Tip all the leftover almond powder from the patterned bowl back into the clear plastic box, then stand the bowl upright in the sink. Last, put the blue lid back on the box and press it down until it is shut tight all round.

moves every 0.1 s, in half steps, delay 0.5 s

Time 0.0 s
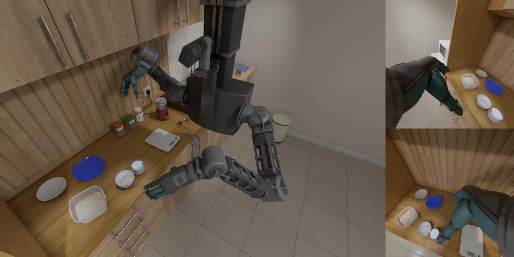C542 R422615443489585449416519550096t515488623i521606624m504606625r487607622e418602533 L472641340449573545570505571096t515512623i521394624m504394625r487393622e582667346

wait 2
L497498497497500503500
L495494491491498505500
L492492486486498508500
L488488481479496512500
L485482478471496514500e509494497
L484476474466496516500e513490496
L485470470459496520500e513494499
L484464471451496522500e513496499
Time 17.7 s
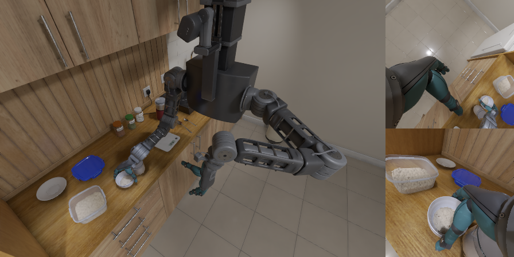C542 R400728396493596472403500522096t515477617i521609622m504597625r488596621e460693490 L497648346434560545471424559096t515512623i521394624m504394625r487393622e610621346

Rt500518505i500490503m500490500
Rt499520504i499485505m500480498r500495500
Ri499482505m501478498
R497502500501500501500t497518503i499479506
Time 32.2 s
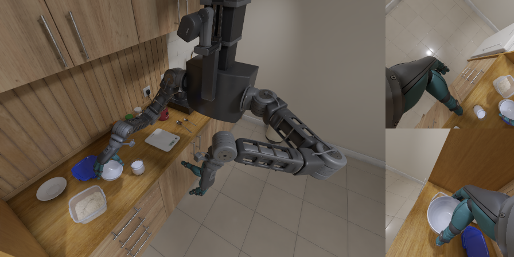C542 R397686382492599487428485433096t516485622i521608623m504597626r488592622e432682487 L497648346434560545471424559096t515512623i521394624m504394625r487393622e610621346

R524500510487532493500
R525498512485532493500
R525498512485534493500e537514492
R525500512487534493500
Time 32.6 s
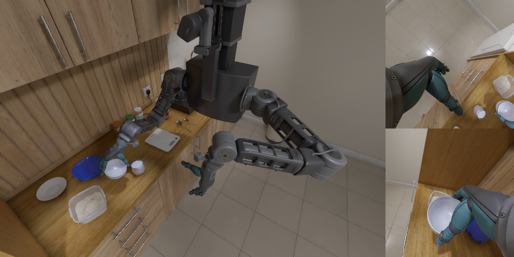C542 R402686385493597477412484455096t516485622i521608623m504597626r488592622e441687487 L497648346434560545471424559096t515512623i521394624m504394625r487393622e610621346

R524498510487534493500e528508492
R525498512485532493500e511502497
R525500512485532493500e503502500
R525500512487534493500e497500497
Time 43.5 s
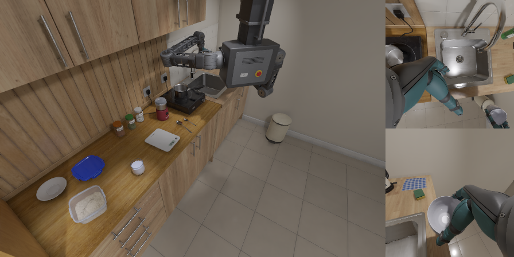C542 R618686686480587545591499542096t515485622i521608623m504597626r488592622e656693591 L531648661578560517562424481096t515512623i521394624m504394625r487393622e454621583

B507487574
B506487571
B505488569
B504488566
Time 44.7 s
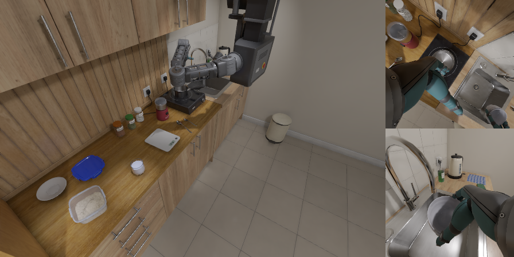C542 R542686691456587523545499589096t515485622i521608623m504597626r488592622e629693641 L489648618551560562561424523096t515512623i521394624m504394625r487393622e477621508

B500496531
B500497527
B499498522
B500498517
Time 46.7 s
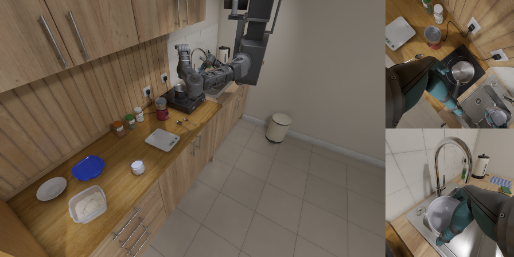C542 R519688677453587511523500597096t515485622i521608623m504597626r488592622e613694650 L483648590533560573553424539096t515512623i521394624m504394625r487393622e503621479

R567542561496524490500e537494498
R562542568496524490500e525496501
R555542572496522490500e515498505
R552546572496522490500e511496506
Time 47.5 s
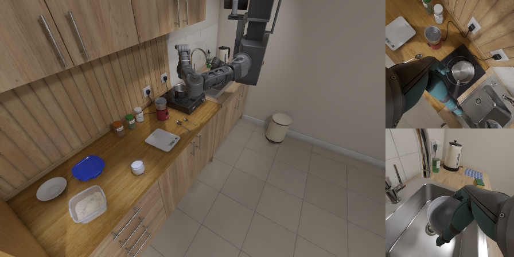C542 R550705701470594518553501585096t515485622i521608623m504597626r488592622e633692649 L483648590533560573553424539096t515512623i521394624m504394625r487393622e503621479

R504600502e505500485
R499602499e506498500
R499602499e504498513
R500598500e498498516
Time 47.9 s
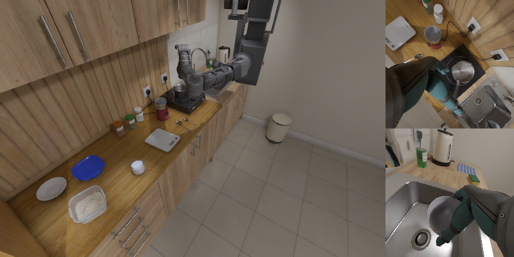C542 R558719713477595519564500577096t515485622i521608623m504597626r488592622e636692650 L483648590533560573553424539096t515512623i521394624m504394625r487393622e503621479

R500590500e491502508
R500580500e484504501
R499566499e483504500
R501550499
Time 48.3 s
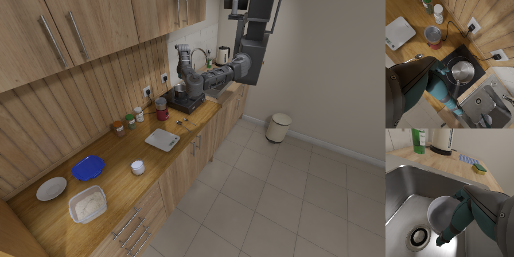C542 R559741714478596518565500576096t515485622i521608623m504597626r488592622e637692648 L483648590533560573553424539096t515512623i521394624m504394625r487393622e503621479

R500532500
R500520500
R500510500
R500502500
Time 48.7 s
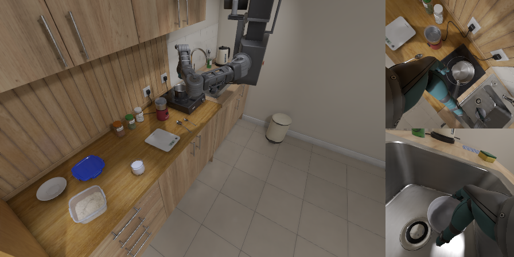C542 R559760714478596519565500576096t515485622i521608623m504597626r488592622e635692650 L483648590533560573553424539096t515512623i521394624m504394625r487393622e503621479

hold
hold
R500500500
R500504500
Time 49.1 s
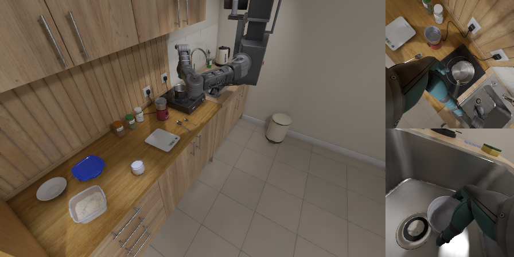C542 R559767714477596519565500576096t515485622i521608623m504597626r488592622e633692650 L483648590533560573553424539096t515512623i521394624m504394625r487393622e503621479

R500508500
R500510500
R500510500
R500510500
R500498500
hold
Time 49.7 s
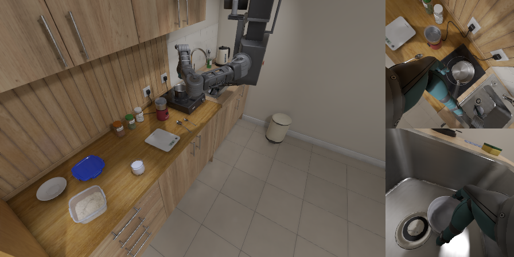C542 R559768714478596519565500576096t515485622i521608623m504597626r488592622e632693650 L483648590533560573553424539096t515512623i521394624m504394625r487393622e503621479

hold
hold
R500500500
hold
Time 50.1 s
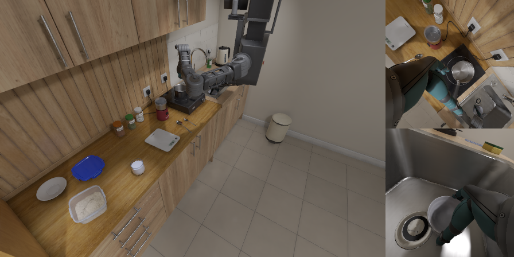C542 R559769714477596518564501576096t515485622i521608623m504597626r488592622e632693650 L483648590533560573553424539096t515512623i521394624m504394625r487393622e503621479

Rt499510503i498487504m501489500r500499500
Rt500501500i500499500m500499500r500499500
Rt500499500i500502499m500502500r500502500
Rt500498499i500506497m500504500r500505500
Rt500496498i500509494m500513497r500515500
Rt500491494i499516488m500520492r500520495
Rt498492493i499515487m500515493
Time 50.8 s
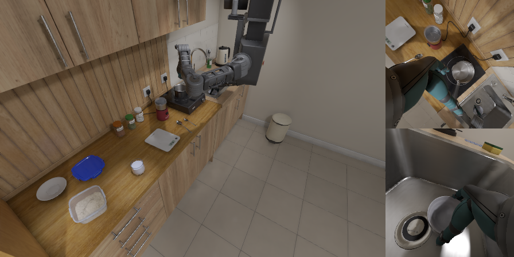C542 R559769714477596519565500576096t515484621i521608623m504597626r488592622e632693650 L483648590533560573553424539096t515512623i521394624m504394625r487393622e503621479

Rt499498497i500504495m500509495r500511495
Rt500503501i500495503r500508496
Rm500501499
hold
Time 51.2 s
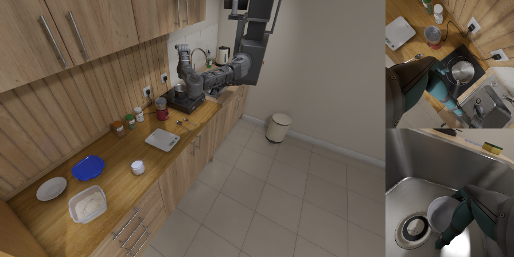C542 R559769714477596519565500576096t516479619i522612622m504602626r488598622e632693650 L483648590533560573553424539096t515512623i521394624m504394625r487393622e503621479

Rt500501500
R500496500
R501486499
R503470497
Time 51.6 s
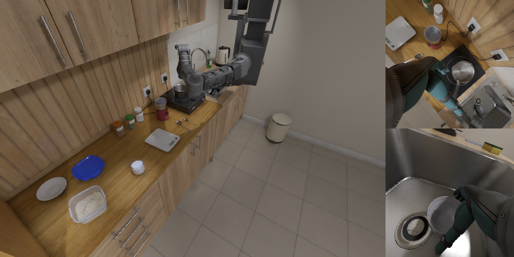C542 R559769714478596519565500576096t515474615i521622613m504618619r488616616e632693650 L483648590533560573553424539096t515512623i521394624m504394625r487393622e503621479

R503452497
R503440497
R504434499
R504426499e521494505
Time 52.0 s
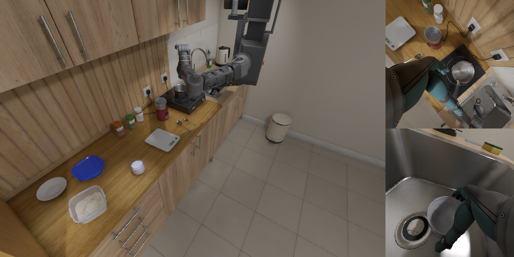C542 R559769714477596519565500576096t515476616i521618617m504618618r487619614e632693650 L483648590533560573553424539096t515512623i521394624m504394625r487393622e503621479

R501414499e517494509
R500404500e513496507
R500400500e507496510
R500396500e503498514
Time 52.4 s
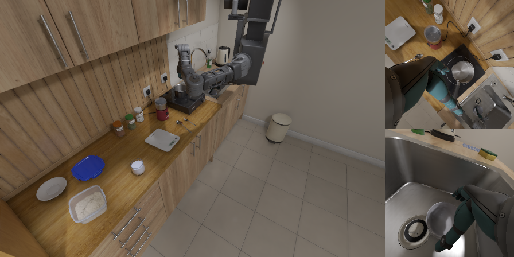C542 R560759713477596519565500576096t515476616i521618617m504618618r487619614e636692649 L483648590533560573553424539096t515512623i521394624m504394625r487393622e503621479

R499396501e494498517
R499402499500498500500e493498518
R494414494500494503500e495498515
R489436486501488507500e507498507
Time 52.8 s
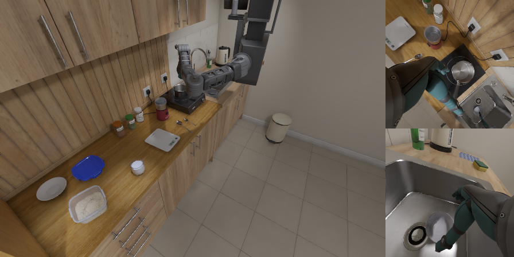C542 R560741713477596519565500576096t515476616i521618617m504618618r488619614e639691650 L483648590533560573553424539096t515512623i521394624m504394625r487393622e503621479

R483464477503480514500e523494495
R479484470504474518500e538490485
R477492467504472521500e546488484
R472494465504472521500e547486485
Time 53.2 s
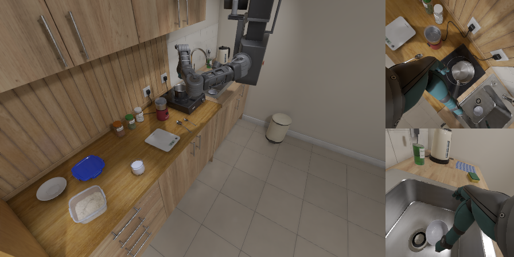C542 R560718713477596519564500577096t515476616i521618617m504618618r488619614e639690653 L483648590533560573553424539096t515512623i521394624m504394625r487393622e503621479

R474496464502470523500e547482488
R475496466502470523500e548480490
R477496467504470521500e545478492
R472496465504470521500e543476495
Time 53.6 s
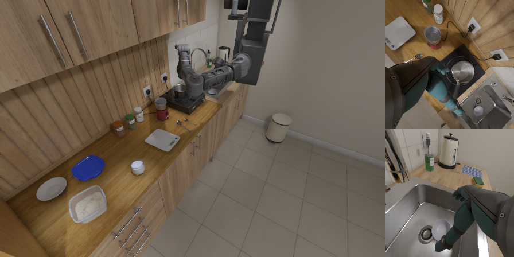C542 R556709708466593516553505585096t515476616i521618617m504618618r488619614e643689652 L483648590533560573553424539096t515512623i521394624m504394625r487393622e503621479

R472496465502470523500e540476501
R474496467502472523500e538476505
R475496468504472521500
R474496467504470521500
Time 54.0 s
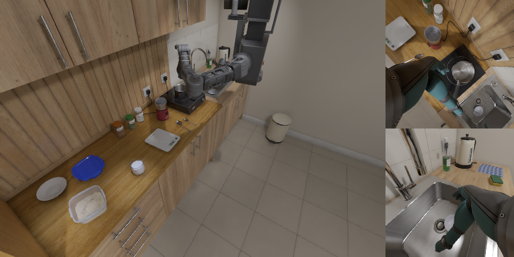C542 R550707700449585508531510595096t515476616i521618617m504618618r488619614e653686650 L483648590533560573553424539096t515512623i521394624m504394625r487393622e503621479

R474498467502470523500
R474498467501470521500
R472496468502470520500
R471496470504470521500
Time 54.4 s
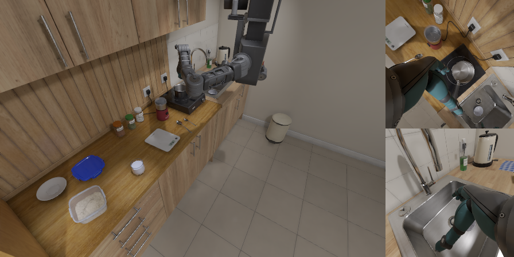C542 R544706692435576497508510599096t515476616i521618617m504618618r488619614e662681650 L483648590533560573553424539096t515512623i521394624m504394625r487393622e503621479

R472496468502472523500
R478498471501476518500
R483498480501482513500
R490498490501490507500
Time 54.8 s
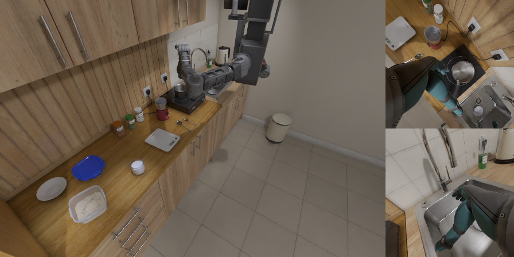C542 R538705684426565482484508598096t515476616i521618617m504618618r488619614e668676653 L483648590533560573553424539096t515512623i521394624m504394625r487393622e503621479

R496498496500496503500
hold
hold
hold
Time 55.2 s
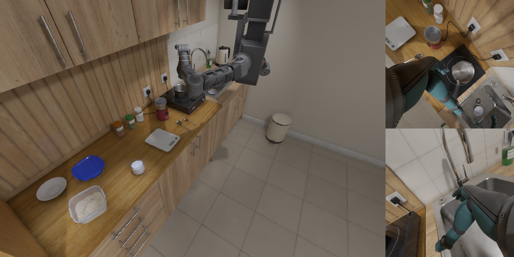C542 R532704677422554468463502593096t515476616i521618617m504618618r488619614e669673659 L483648590533560573553424539096t515512623i521394624m504394625r487393622e503621479

Rt512508504i501504498m500502500
Rt544534504i502510494m500511498r499504498
Rt562565491i504516489m500521494r498511495
Rt550589470i505519485m500528487r496520488
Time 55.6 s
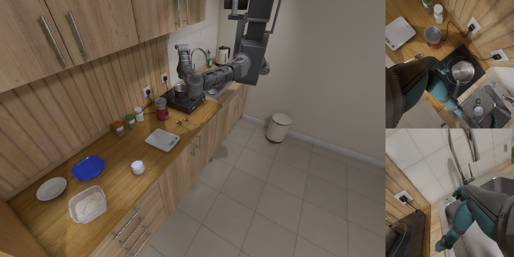C542 R530704675422551464458500591096t515476616i521618617m504618618r488619614e668673661 L483648590533560573553424539096t515512623i521394624m504394625r487393622e503621479

Rt507593457i504513489m501523486r496520486
Rt480567466i502509491r497514489
Rt481530485
Rt489509497i500496503m500499501r499501499
Ri498474514m500482512r501491507
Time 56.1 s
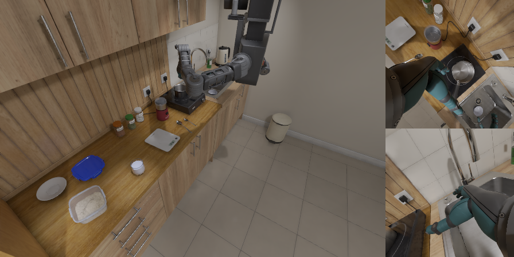C542 R530704675422551464458500591096t558506620i523627611m504630616r487624612e668673661 L483648590533560573553424539096t515512623i521394624m504394625r487393622e503621479

Rt499499502i497453512m500456517r502468516
Rt501497503i497450501m500445508r504449511
Rt501498502i498467495m500455498r503450499
Rt502498501r502467493
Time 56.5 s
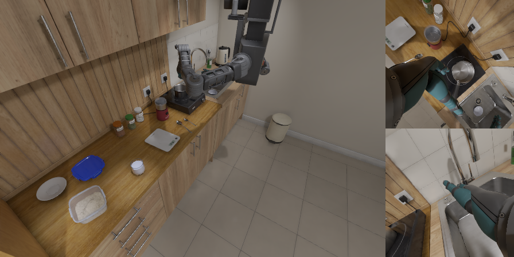C542 R530704675422551464458500591034t566598576i527642598m505652603r483645598e668673661 L483648590533560573553424539096t515512623i521394624m504394625r487393622e503621479

Rt501498501i500494497m500490496
Ri500497498m500495497r500494498
hold
R499498499501498501500
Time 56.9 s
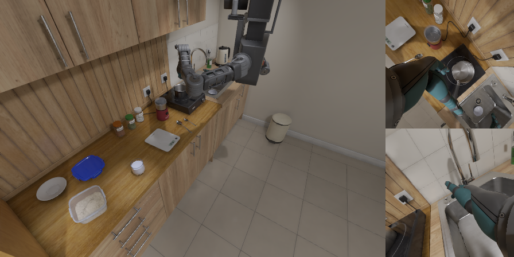C542 R530704675422551464458500591000t563598578i524596611m505610619r485612614e668673661 L483648590533560573553424539096t515512623i521394624m504394625r487393622e503621479

R492494497504496504500
R483488494508494506500
R475478488514490509500
R466470485520486512500
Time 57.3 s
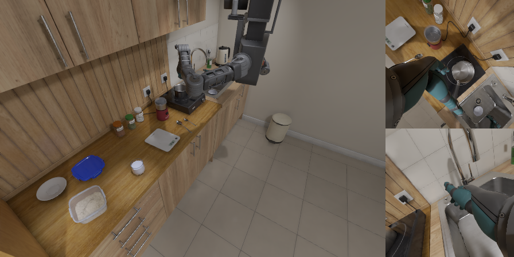C542 R530704675422551464458500591000t564596580i523581605m505585612r487579606e668673661 L483648590533560573553424539096t515512623i521394624m504394625r487393622e503621479

R461462482525482515500
R454454475531478518500
R448446469535476522500
R447440462541474525500
